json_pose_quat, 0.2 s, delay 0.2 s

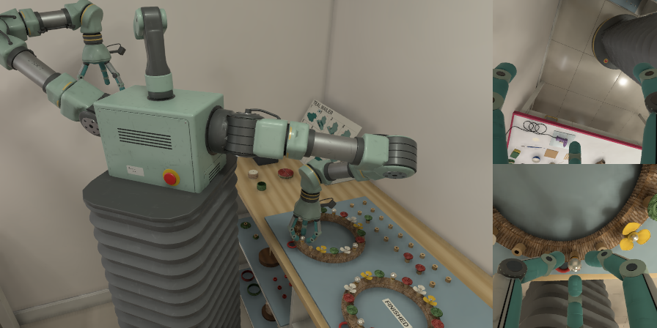R 227 -351 885, -6 5 -100, -99 -13 5, 29, tips 0 -23 146, 20 11 147, -19 11 146. L 264 399 1318, 0 0 -100, 0 -100 0, 142, tips 0 82 147, 71 -41 147, -71 -41 147. Base. Camera -695 -488 1657, 83 30 -48, 34 -94 -1
{"right": {"position": [0.227, -0.351, 0.885], "rotation": [0.000, 0.751, -0.659, -0.041], "gripper": 0.029, "thumb": [0.000, -0.023, 0.146], "index": [0.020, 0.011, 0.147], "middle": [-0.019, 0.011, 0.146]}, "left": {"position": [0.264, 0.399, 1.318], "rotation": [0.001, 1.000, 0.000, -0.001], "gripper": 0.142, "thumb": [0.000, 0.082, 0.147], "index": [0.071, -0.041, 0.147], "middle": [-0.071, -0.041, 0.147]}, "base": [0.000, 0.000, 0.000]}

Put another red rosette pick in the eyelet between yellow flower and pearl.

{"right": {"position": [0.228, -0.400, 0.904], "rotation": [0.000, 0.718, -0.695, -0.034], "gripper": 0.037, "thumb": [0.000, -0.027, 0.146], "index": [0.023, 0.013, 0.147], "middle": [-0.023, 0.013, 0.146]}, "left": {"rotation": [0.001, 1.000, 0.000, 0.000]}}
